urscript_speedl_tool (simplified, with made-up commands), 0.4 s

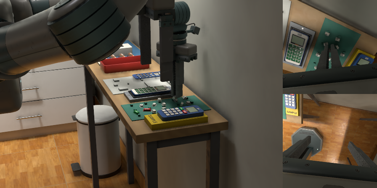R 22 301 1015, 0 100 0, 30 0 -95, 128. L 99 518 1444, 1 100 0, 75 0 -67, 8. Camera 555, -1 34 94, 100 3 0

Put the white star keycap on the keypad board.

right: speedl(in_tool([0.000, 0.000, 0.000, 0.00, 0.00, 0.00]), a=5)
right: rq_move(0)
left: speedl(in_tool([0.000, -0.117, -0.012, 0.00, 0.00, -0.71]), a=5)
left: rq_move(245)
